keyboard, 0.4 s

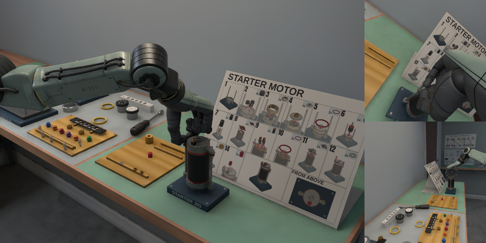R 11 440 822, 2 100 2, 69 -3 72, 0, tips 23 43 129, 25 66 131, 8 53 81, -13 50 72. Base. Camera 580, 0 42 91, 100 1 0

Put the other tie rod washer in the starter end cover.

> z3 thumb 0 -3 0 index -1 5 0 middle 0 0 2 ring 0 0 2
